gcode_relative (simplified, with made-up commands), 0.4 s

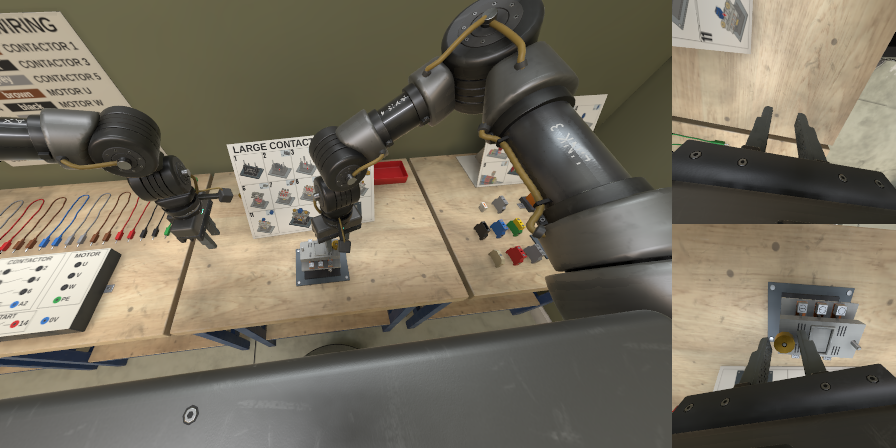R 424 -47 120, 0 0 -100, -29 96 0, 34. L 461 271 153, 0 0 -100, -100 0 0, 30. Base. Head -7 55. Camera 122 -8 648, 57 -7 -82, -12 -99 0

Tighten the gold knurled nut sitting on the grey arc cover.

T1 G91 G1 X-0.5 Y-0.1 Z0.1 A0.0 B0.0 C46.0 S34.4
